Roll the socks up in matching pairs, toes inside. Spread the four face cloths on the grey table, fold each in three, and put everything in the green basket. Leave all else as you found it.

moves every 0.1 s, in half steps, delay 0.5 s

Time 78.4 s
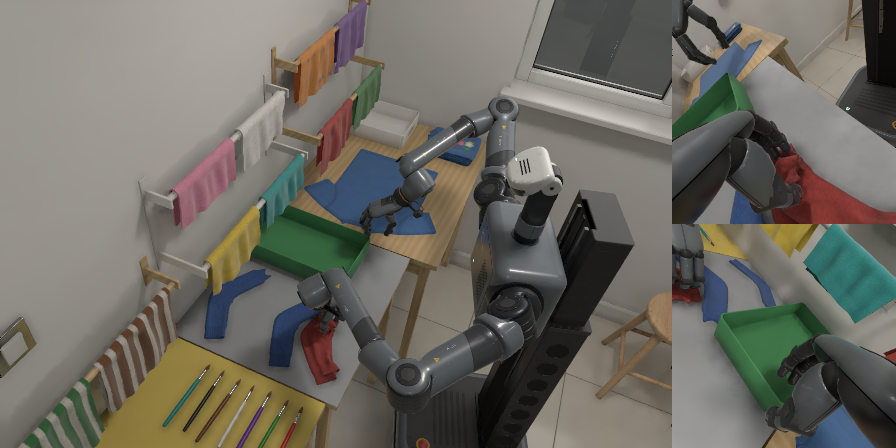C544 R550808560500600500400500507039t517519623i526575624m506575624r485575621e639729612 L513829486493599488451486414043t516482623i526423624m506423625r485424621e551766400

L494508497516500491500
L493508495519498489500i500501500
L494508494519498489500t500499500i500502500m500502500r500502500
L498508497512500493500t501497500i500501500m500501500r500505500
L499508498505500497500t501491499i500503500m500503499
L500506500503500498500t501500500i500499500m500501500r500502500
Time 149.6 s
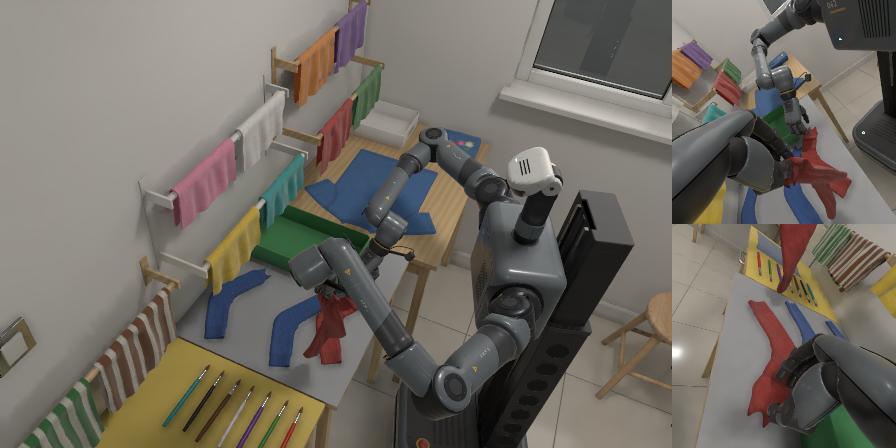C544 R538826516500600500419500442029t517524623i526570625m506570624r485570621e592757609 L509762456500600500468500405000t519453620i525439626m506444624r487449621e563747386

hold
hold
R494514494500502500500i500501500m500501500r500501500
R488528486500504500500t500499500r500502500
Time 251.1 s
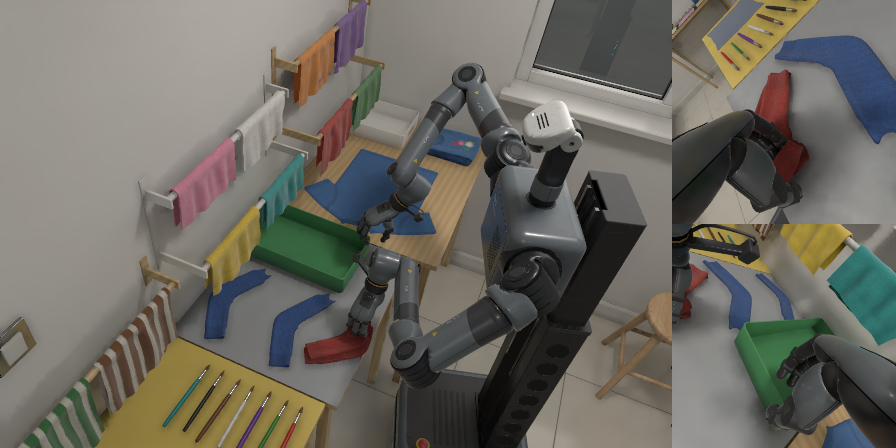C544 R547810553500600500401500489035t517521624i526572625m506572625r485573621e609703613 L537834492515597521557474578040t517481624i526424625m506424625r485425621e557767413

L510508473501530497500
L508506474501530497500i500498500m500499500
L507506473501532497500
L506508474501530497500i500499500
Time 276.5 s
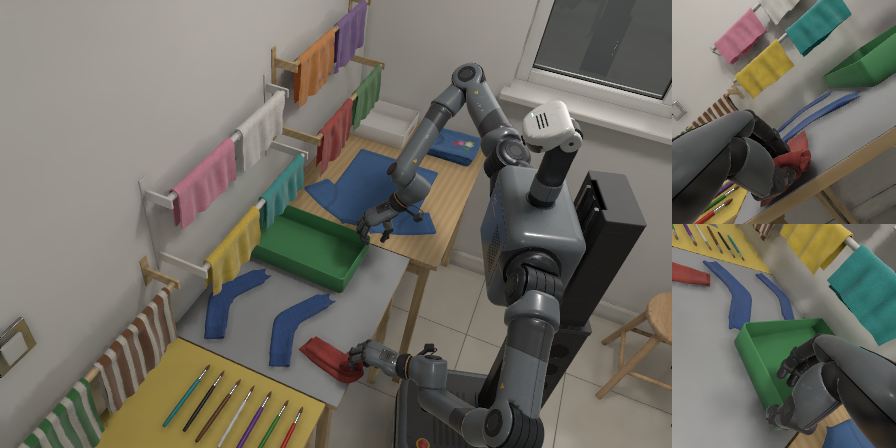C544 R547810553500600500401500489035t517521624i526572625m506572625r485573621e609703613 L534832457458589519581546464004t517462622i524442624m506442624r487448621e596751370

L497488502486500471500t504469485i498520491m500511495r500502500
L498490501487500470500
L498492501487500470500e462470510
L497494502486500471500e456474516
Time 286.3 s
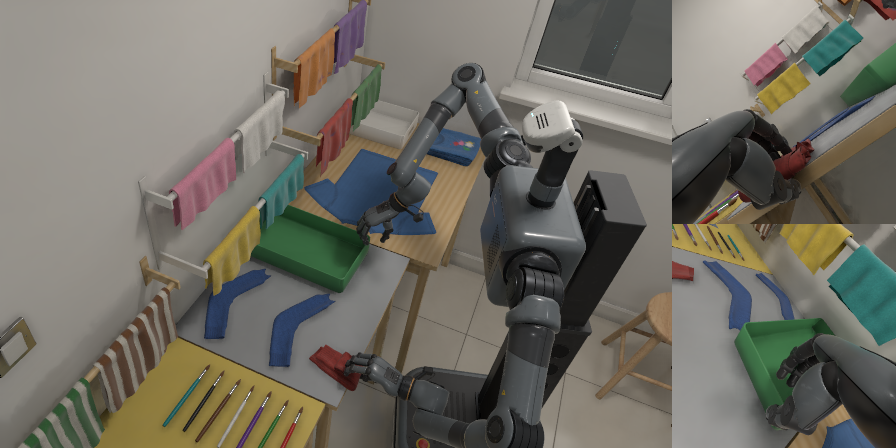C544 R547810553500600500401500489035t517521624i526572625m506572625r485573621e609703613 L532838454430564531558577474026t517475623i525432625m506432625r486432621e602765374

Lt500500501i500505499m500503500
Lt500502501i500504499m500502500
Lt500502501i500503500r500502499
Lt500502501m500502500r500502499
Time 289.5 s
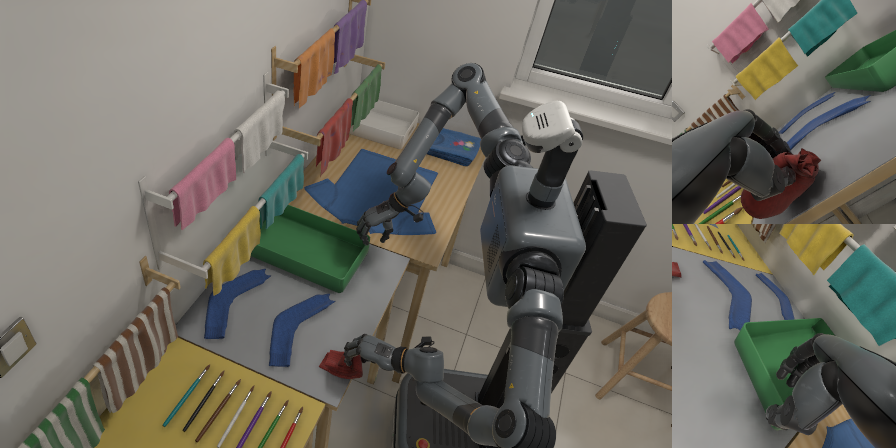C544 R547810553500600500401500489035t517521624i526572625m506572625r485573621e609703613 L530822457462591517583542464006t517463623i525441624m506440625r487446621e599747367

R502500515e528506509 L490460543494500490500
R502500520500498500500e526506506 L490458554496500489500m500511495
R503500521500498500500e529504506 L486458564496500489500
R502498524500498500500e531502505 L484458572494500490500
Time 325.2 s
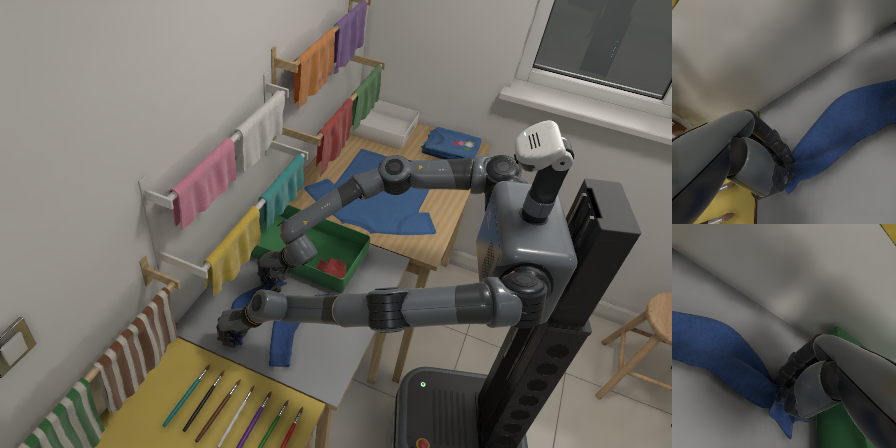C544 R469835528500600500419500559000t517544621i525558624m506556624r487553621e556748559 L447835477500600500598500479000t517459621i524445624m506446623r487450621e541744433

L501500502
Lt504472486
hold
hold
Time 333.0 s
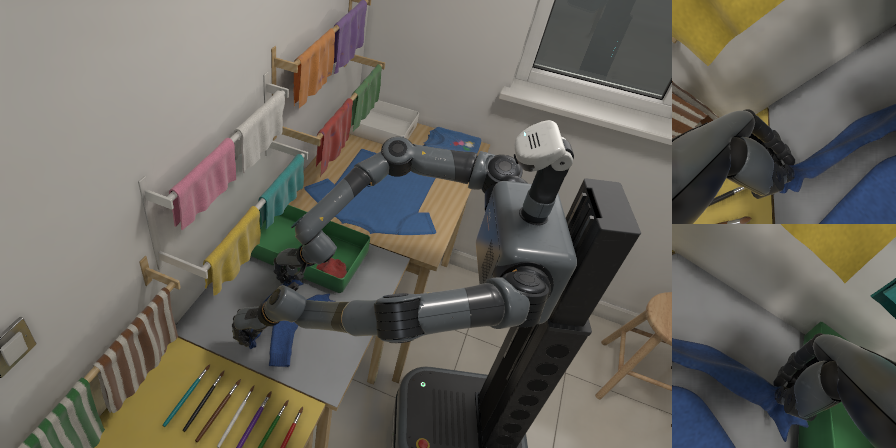C544 R487826520499600500420499560000t517544621i524558624m506556624r487552621e557737567 L464826469499600500598501478000t517459622i524445625m506447624r487452621e545730413

R534528483499502498500 L530530487e507514484
R526526485499502498500 L525526490e506508487
R520522491500502500500 L520520491500502500500
R518518494500504500500 L517518493
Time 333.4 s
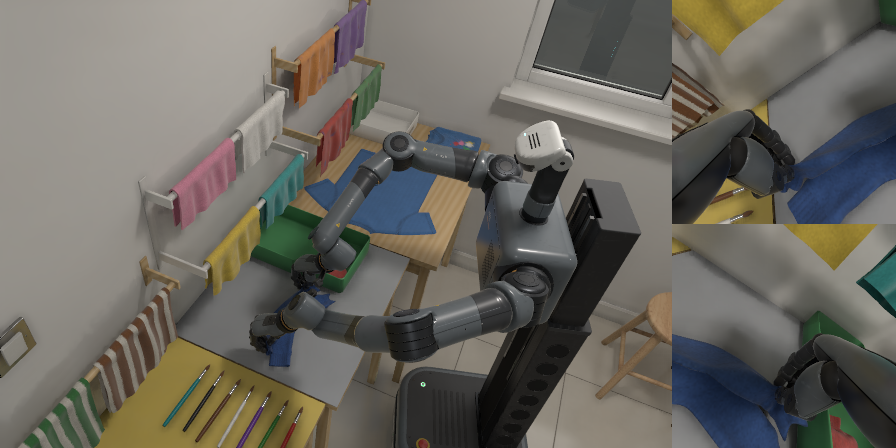C544 R498828515500600500421500561000t517544621i524558624m506556624r487552621e557736567 L474828465499600500597501477000t517459622i524445625m506447624r487452621e549730404

R513514495 L513514495499502498500
R507508496 L507508496
hold
hold
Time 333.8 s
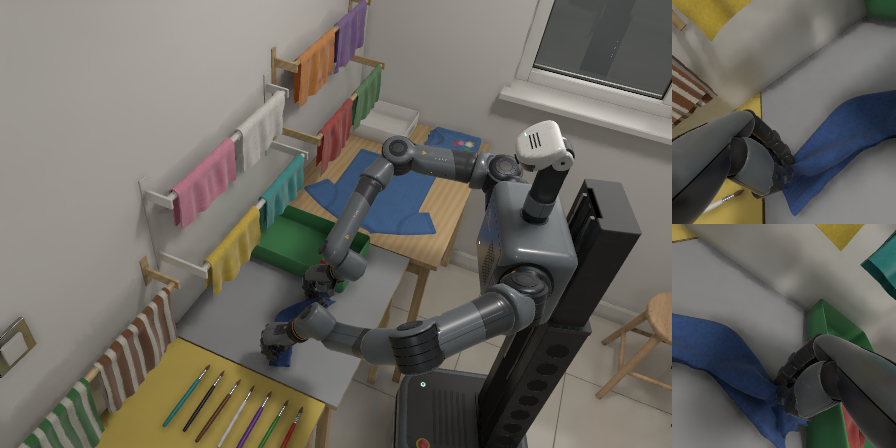C544 R503833512500600500421501562000t517544621i524558624m506556624r487552621e557739566 L479833463500600500597500476000t517459622i524445625m506447624r487452621e551733400

hold
hold
hold
hold
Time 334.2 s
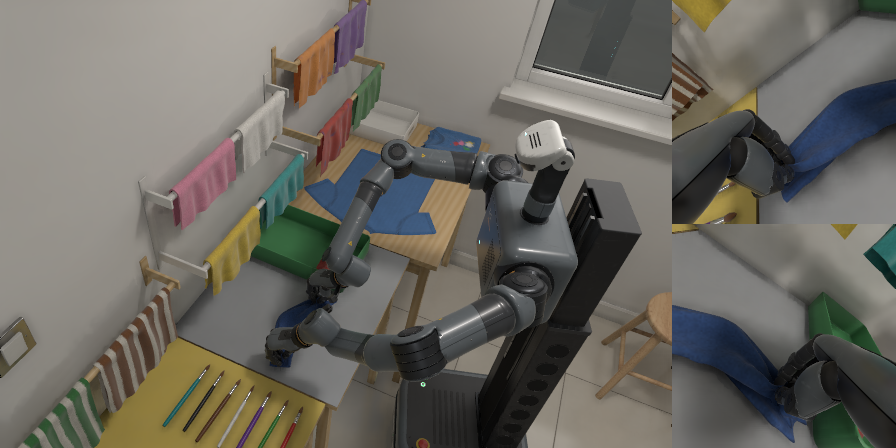C544 R506835511500600500422501563000t517544621i524558624m506556624r487552621e557740565 L481835462500600500597500474000t517459622i524445625m506447624r487452621e551734399

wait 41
R498504501 L498504501
R497506502 L497508502
R497506502 L497508502
R497504502t504524488 L498506501
Rt503517493i499486495m500494498r500501500 Lt503479491i499515494m500506497r500497500
Rt501503499i499494498m500499500r500504500 Lt501494498i500505498m500500499r499493500
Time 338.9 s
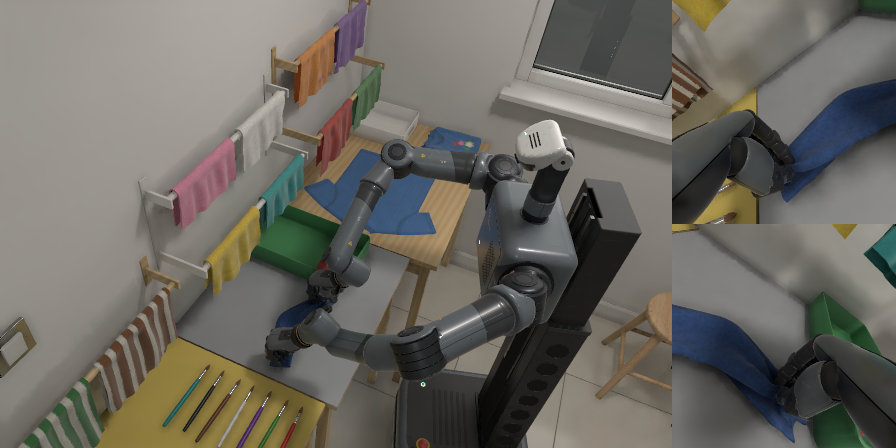C544 R506836511500600500422501563000t517544621i524558624m506556624r487552621e556740565 L481836462500600500597500474000t517459622i524445625m506447624r487452621e551735400

R500502500t500493502i500499500m500502501r499506500 L500506500500500500500t500504501i500498499m500496500r499489501
Rt500491502i500499500 Lt500505502i500497500m500495501r499492500
Rt500490502i500501500 Lt500506502
Rt500490502i500503500m500503500r500503500 Lt500506501i500495501m500493501r500497500
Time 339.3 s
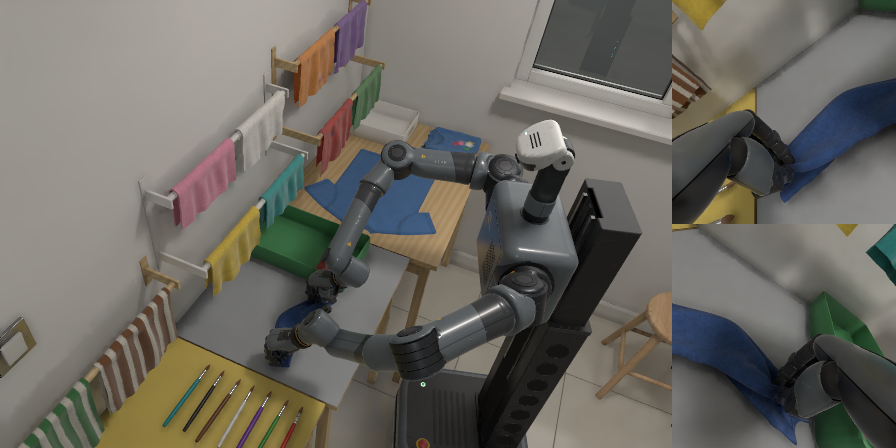C544 R505836511500600500422501563000t517544621i524558625m506556624r487553621e556741564 L480836462500600500597500474000t517459622i524445625m506447624r487451621e551735400

Rt500491501i500504500m500503500r500503500 Li501494501m500492501r500497500
Rt500493501m500503500 Lt500502500i501493501m500492501
L499504498
Rt500494500i500503500m500503500r500503500 Lt500502500i501493500m500494501r500497500
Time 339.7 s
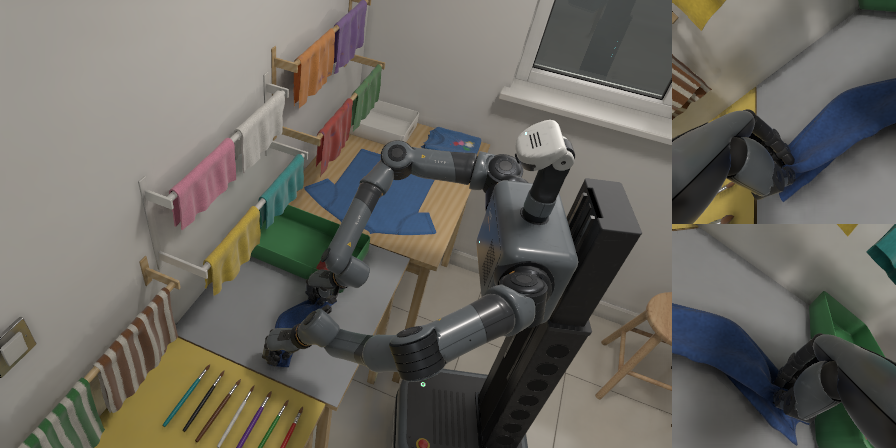C544 R505836511500600500422501563005t517536623i524558625m506558625r486558621e556741564 L480836463500600500597500474004t517465624i524443624m506444624r486442621e551736400

Rm500503500r500503500 Lt500503500i501493500m500494501r500497500
Rr500503500
hold
Rt500496500i500504500m500504500r500504500 Lt500503500i500495501m500495501r500497500
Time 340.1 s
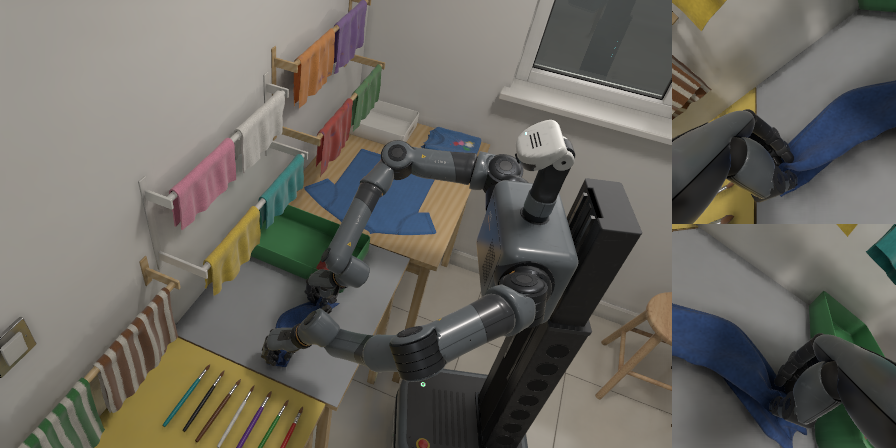C544 R505836511500600500422501563015t517529624i525561625m506561625r486561621e556741564 L480836463500600500597500474013t517467624i525439625m506438624r486439621e551735400

hold
Rt499496500i500504500m500504500r500504500 Lt500504500i500495501m500494501r500496500
Rt499495500i500504500m500504500r500504500 Lt500504500i501494500m500494501r500496500
hold
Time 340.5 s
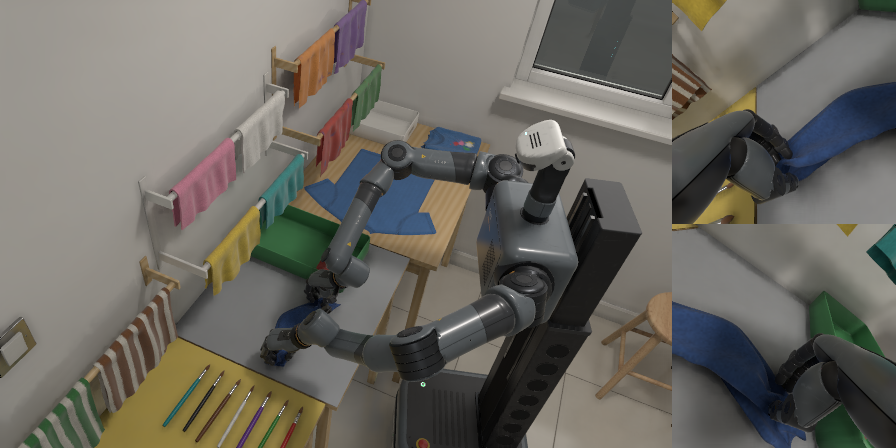C544 R505836511500600499422501563021t517525624i525564625m506564625r486564621e557741565 L480836462500600500597500474020t516470624i525434624m506434624r486437621e551735400

Rt500497500
Ri500502500m500501500r500501500 Lt500502500m500497500r500498500
R500496500500496500500i500501500m500501500r500501500 L500500500500498500500
R501488502500494500500i500501500m500502500r500502500 L501494502500496500500t500502500i500498500m500497500r500498500
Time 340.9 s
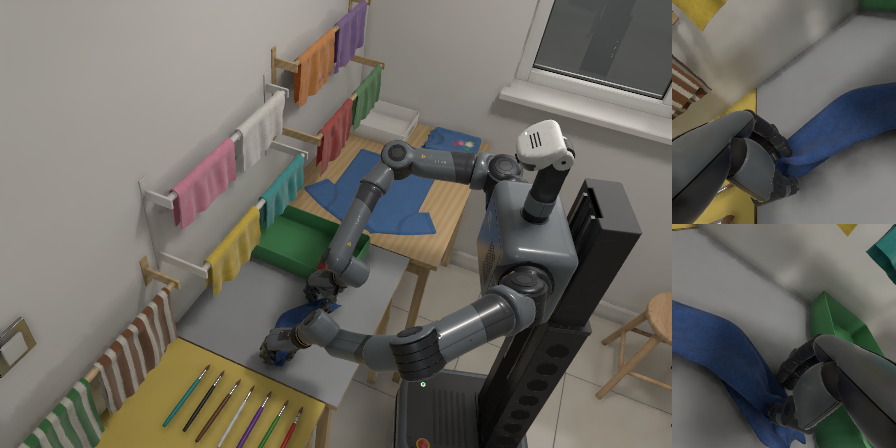C544 R505836511500600499422501563031t517521623i526569625m506569625r485569621e556741564 L480836463500600500597500474029t516474624i526429625m506429625r486432621e551735400

R500478504500494500500i500501500 L501482502500496500500
R502470503500492500500t500501500i500502500m500502500r500502500 L500472504500496500500t501502500m500498500r500498500
R503464505500492500500 L501466506500496500500i500501500m500501500
R505464504500492500500i500501500 L502466503500496500500i500502500m500502500
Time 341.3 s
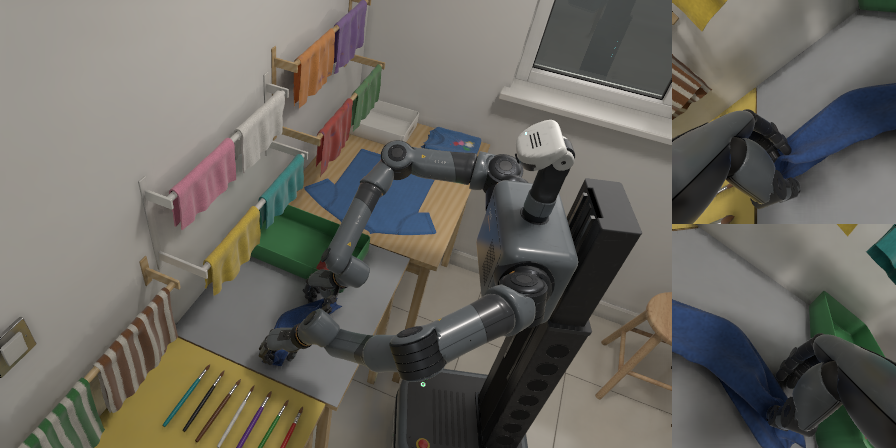C544 R505836511501600500421501562034t517520623i526571625m506571625r485571621e557741565 L480836463499600500597501475033t516476624i526427624m506426625r485430621e551735400

R502476503t500501500 L501478502t500501500
Lm500502500
L500500500499500498500m500501500
hold
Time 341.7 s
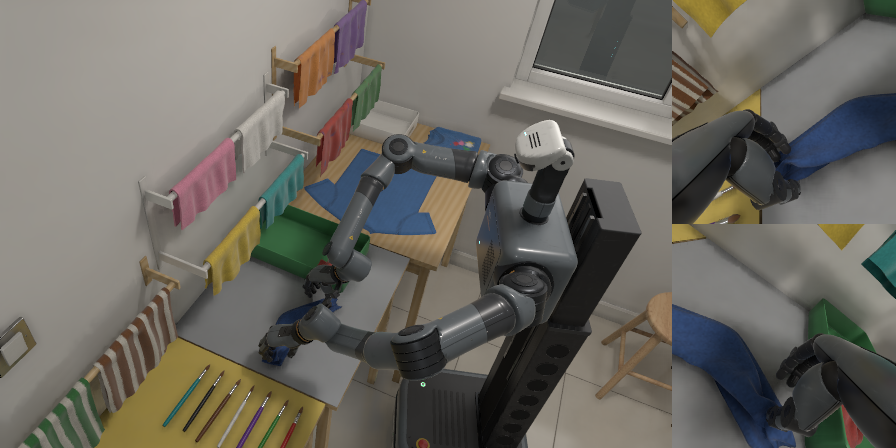C544 R506829513500600500418500557036t517520623i526573625m506573625r485573621e557736568 L481830464499600500598501478036t517478624i526426624m506425625r485428621e551732399

hold
hold
hold
R509470516498494501500 L506492522500492500500t500501500m500499500r500499500e491494517
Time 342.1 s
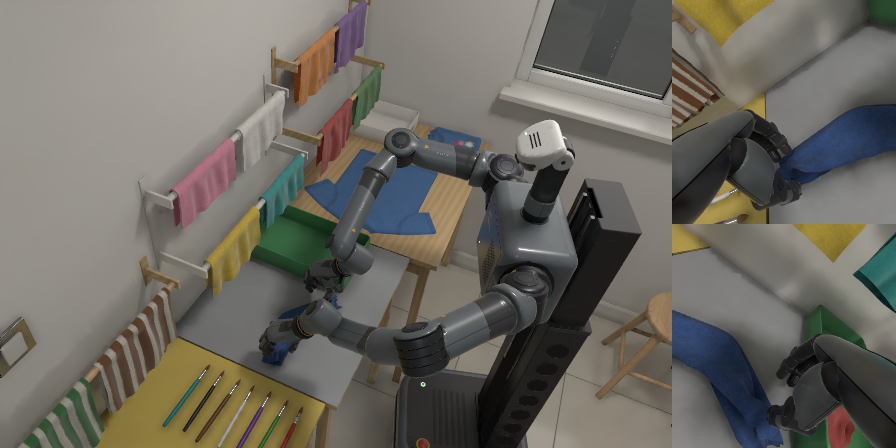C544 R506827513500600500417500556035t517521623i526573625m506573625r485573621e558734570 L481828463500600500598500479035t517479624i526427624m506427625r485428621e552730399

R520440530497488502500 L511486542500482500500t500502500i500499500m500498500r500498500e486492527
R526430541495486503500 L516484551500480500500e482496533
R528438544497484502500 L517484553500480500500t500502500i500498500m500498500r500498500
R531454545497484502500 L518490547500480500500
R532470546496486500500 L517496541500480500500t500502500i500498500r500499500
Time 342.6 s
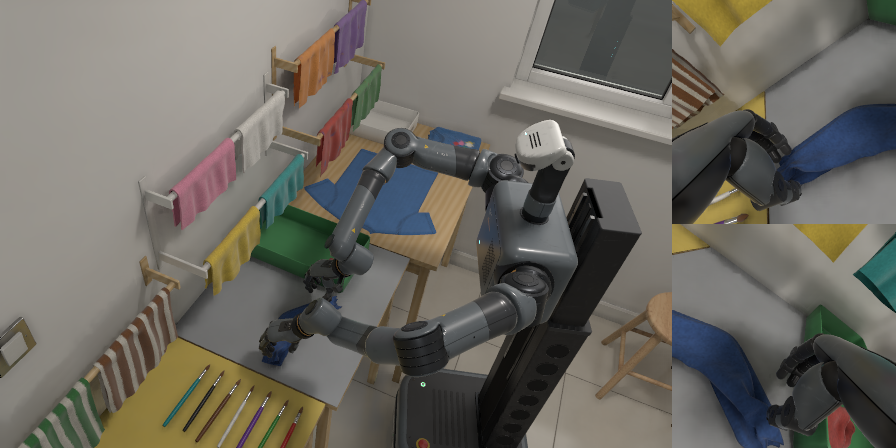C544 R507825514500600499416500554035t517521623i526573625m506573625r485573621e559732572 L481828465500600500598500481035t517479624i526427624m506427625r485427621e551729400

R535484552496488500500 L518500543500478500500t500501500
R538492557496488500500 L521502544500476500500t500501500m500499500r500499500
R542496564496490500500 L521502544498474501500t500501500e484508544
R544496567496490500500 L521504544498474501500i500499500m500499500r500499500e484508548
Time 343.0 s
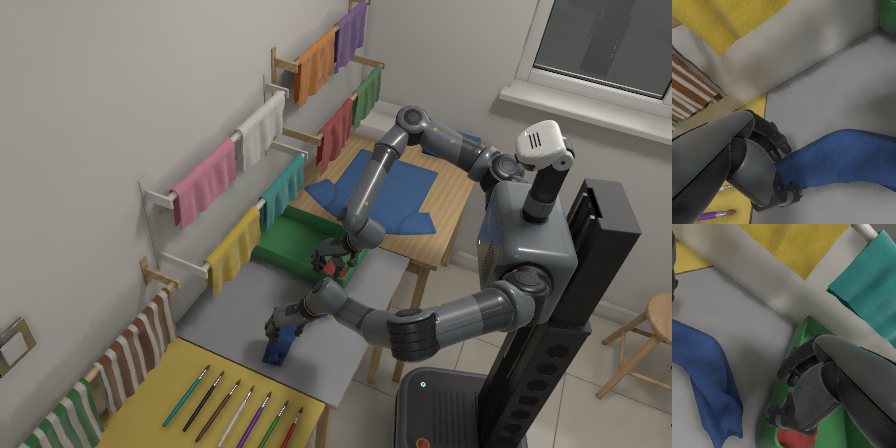C544 R514811524498600496410500543035t517521623i526573625m506573625r485573621e568722586 L485824477500600500600500499039t517481624i526425624m506425625r485425621e547729407

R547498570494490501500 L520506542500474500500t500501500e486512552
R550498570494490501500 L520508539500474500500t500501500m500499500r500499500
R550498570496490500500 L520506539500476500500
R550498570496492500500 L520506539500476500500t500501500
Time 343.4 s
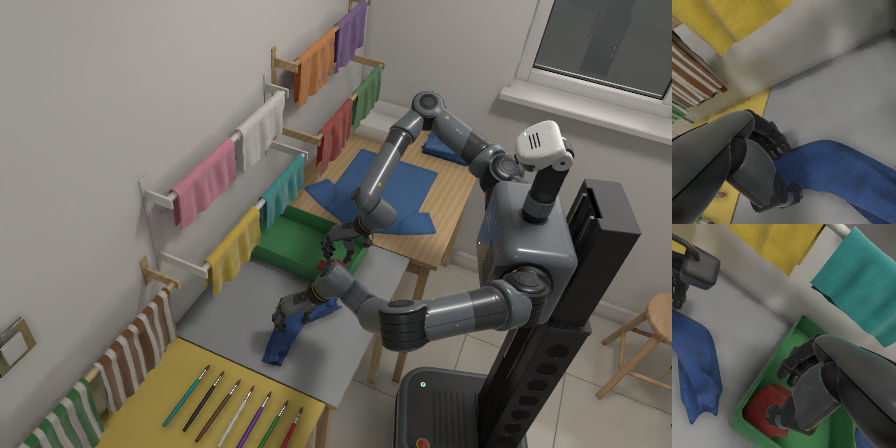C544 R522809537497600492406500535035t517521623i526573625m506573625r485573621e582718600 L489825487500600500598500518041t517482624i526424624m506424625r485424621e544732416

R553502571494492501500 L521510536500476500500
R555502575492492502500 L523510535500478500500
R559504577490494503500 L523512535500480500500
R558506575491494501500 L522512534500480500500e499518547
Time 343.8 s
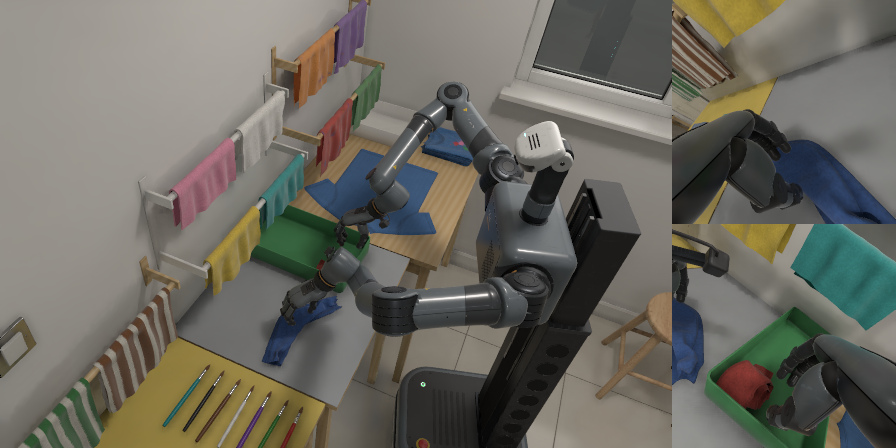C544 R533808553497599488404500527035t517521623i526573625m506573625r485573621e605717612 L493826496500600500593500537043t517483624i526424624m506423625r485423621e541735427

R551506565491494501500 L518514527500478500500e502516543
R539504556491494501500 L510514517500480500500e503518533
R528504544494494501500 L505516509e502516520
R521506532 L501518502e501510513
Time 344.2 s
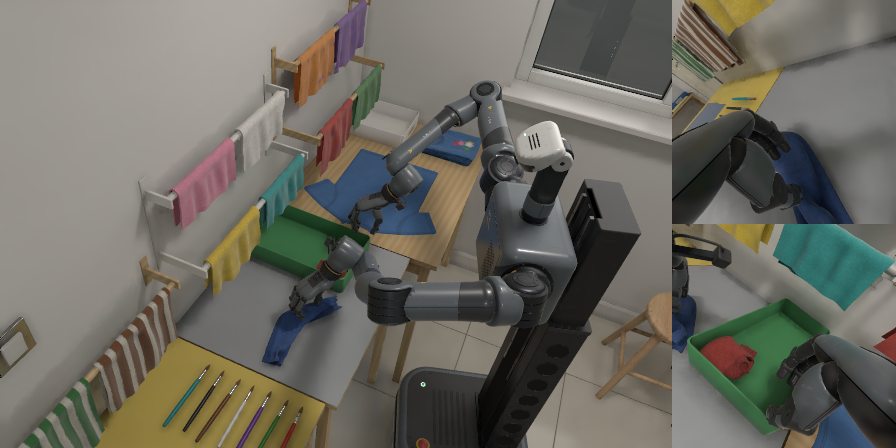C544 R543809567496598483403500522035t517521623i526573625m506573625r485573621e633718615 L497829503500600500586500550044t517483624i526424624m506423625r485423621e540740436

R518506524497498499500e526502492 L499516498500500500500e501508506
R514502524497498499500e521508492 L499516498
R511502519498498501500e528524493 L500520500
R506504510498498501500e529540495 L500520500
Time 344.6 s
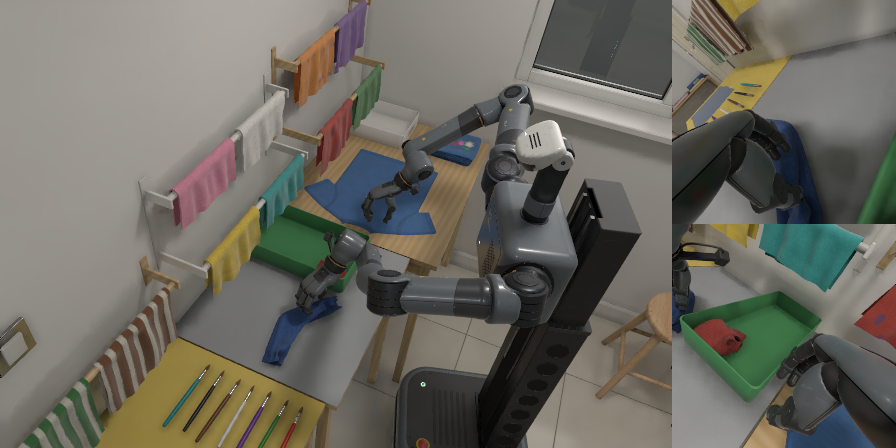C544 R553810581496597476402500518035t517521623i526573625m506573625r485573621e650718611 L500832507500600500579500561044t517483624i526424624m506423625r485423621e541743444

R502504499e520532498 L502512499
Re509512499
L500506500
Li500499500
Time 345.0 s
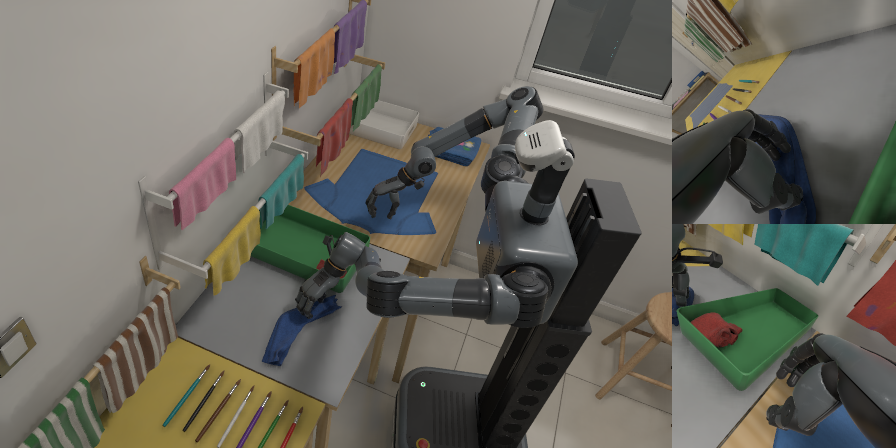C544 R556810585496597475401500517035t517521623i526573625m506573625r485573621e656720610 L500836507500600500579500561044t517483624i526424624m506423625r485423621e541745445

hold
hold
Li500499501
hold
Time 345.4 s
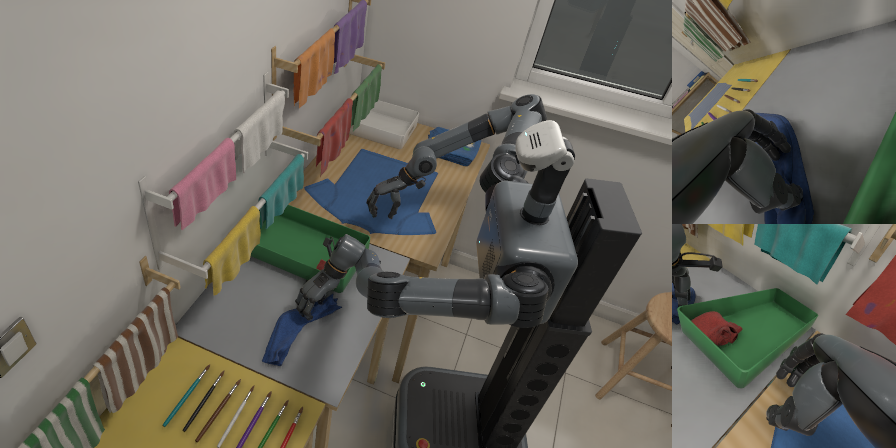C544 R556811585496597474401500516035t517521623i526573625m506573625r485573621e658724609 L500837507499600500579501561044t517484624i526424624m506423624r485423621e541746445

L503504498
L514506492499510498500m500499501
L527506487499522498500
L534506483502526499500
L535506480502526499500
L532506479501526497500i500500499
L531506477499526498500
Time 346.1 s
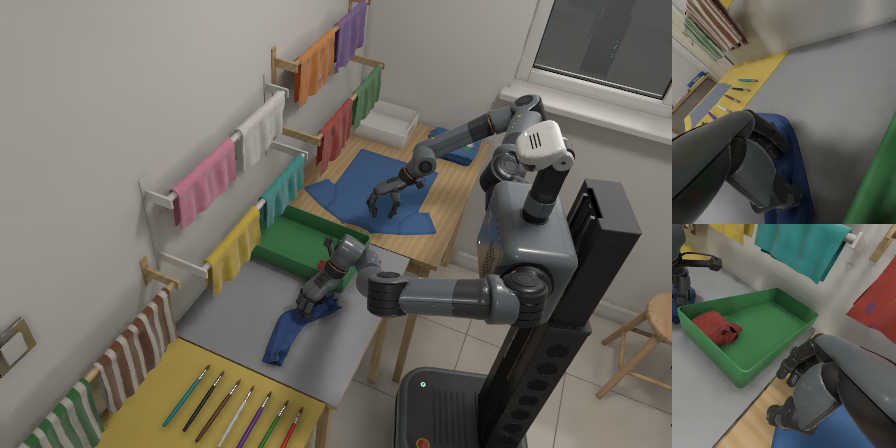C544 R556811585496597474401500516035t517521623i526573625m506573625r485573621e658724609 L501837507499600500581501559044t517483624i526423625m506423624r485423621e541746444

L530506476499526498500i500501499e501484465
L529506474501526497500e502478464
L527506471501526497500
R500500500 L526506469501526497500t500501499
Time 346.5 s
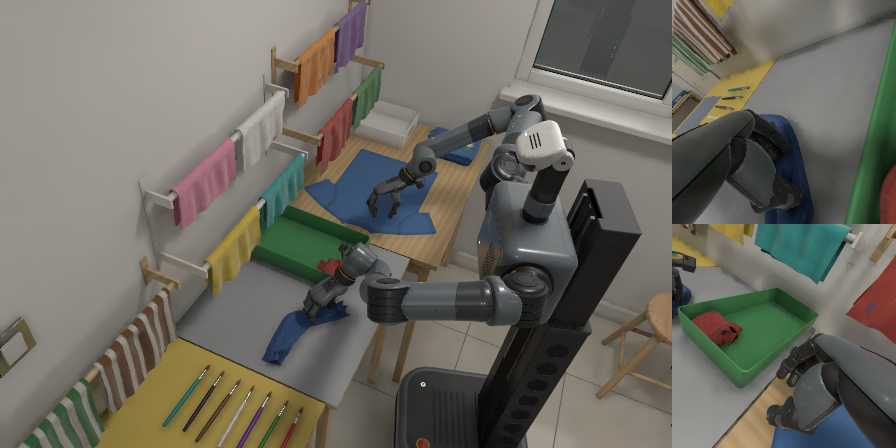C544 R556811585496597474401500516035t517521623i526573625m506573625r485573621e658724609 L508837503499600500591501542044t517483624i526422625m506422625r485423621e540742436

L526506469499526498500
L524506470499526498500m500501500
L523506468501526497500t500501500i500500501
L520506467501526497500
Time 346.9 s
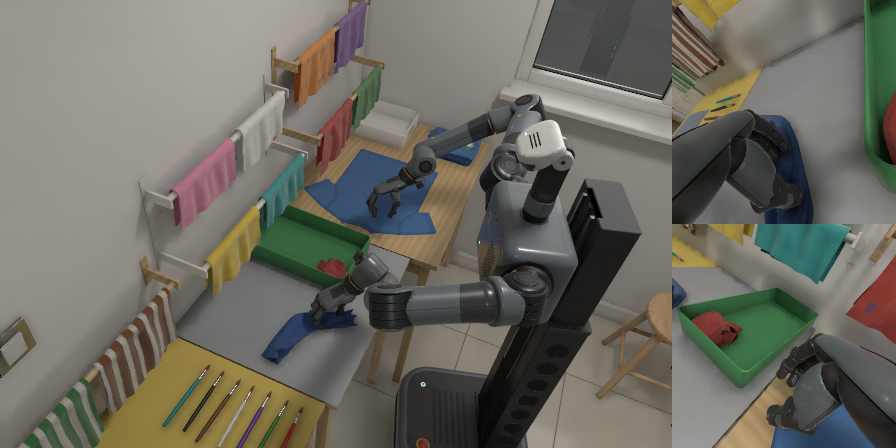C544 R556811585496597474401500516035t517521623i526573625m506573625r485573621e658723610 L514837497499600500598501521044t517483624i526423624m506423625r485423621e541738428

L518506464501526497500e514484460
L518506464499524498500t500500501i500501500e514484460
L517504465499524498500m500499500e519496445
L514506464501526497500e525506439
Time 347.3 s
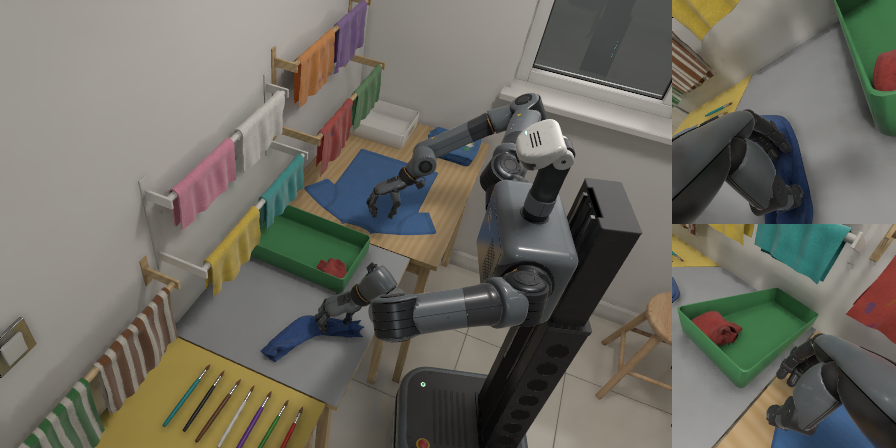C544 R556811585496597474401500516035t517521623i526573625m506573625r485573621e658723609 L518837492499600500600501503044t517484623i526423624m506423624r485423621e543736419

L512506461501526497500e528502437
L512506461499526498500e530502444
L508504463499526498500e533506446
L506504462499526498500e537506444
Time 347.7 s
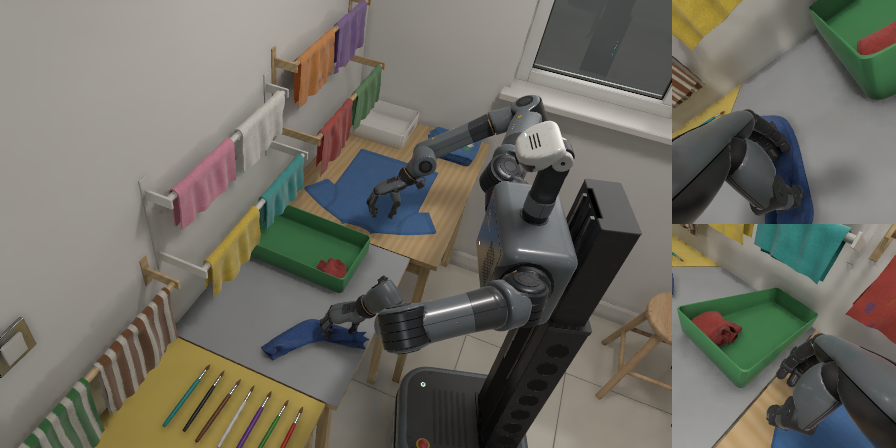C544 R556811585496597474401500516035t517521623i526573625m506573625r485573621e659724609 L522837484499600500598501482044t517484624i526423625m506423624r485423621e546733410

L503506461500526500500e540506445
Re502502499 L502504464502524499500m500500501e535500457
L502504476501514497500e522496474
L501506490499506498500
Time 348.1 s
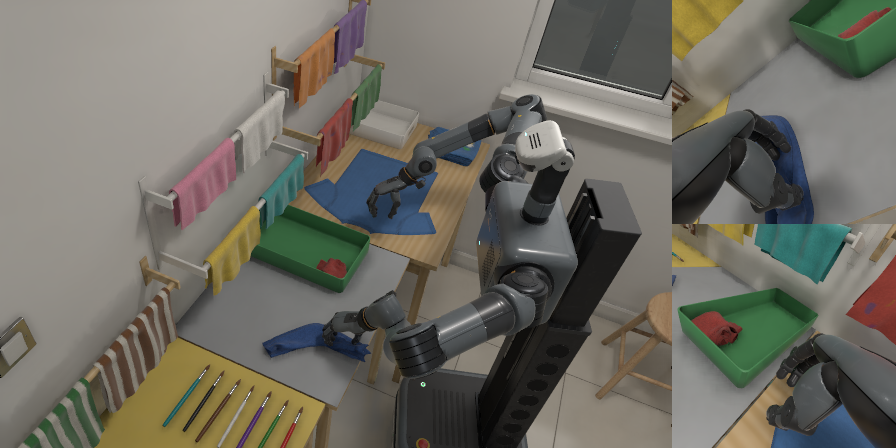C544 R556811585496597474401500516035t517521623i526573625m506573625r485573621e658724609 L524837477499600500594501465044t517483624i526423625m506423624r485423621e552734397

hold
hold
hold
L500490488i500500499m500499500r500499500
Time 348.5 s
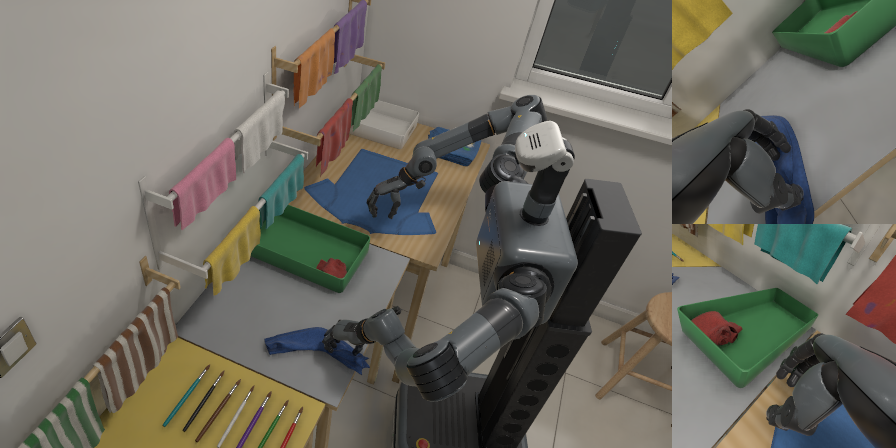C544 R556810585496597474401500516035t517521623i526573625m506573625r485573621e658724609 L525837471499600500587501450044t517483624i526423625m506423625r485423621e559734388

L500476479499504498500t499502499i500499499m500498500r500498500
L503472477499506498500t500502500i500499500
L512478477499504498500t500502500i500497501m500498500r500498500e531488473
L528488472499506498500t500502501m500498500r500498500e540500465
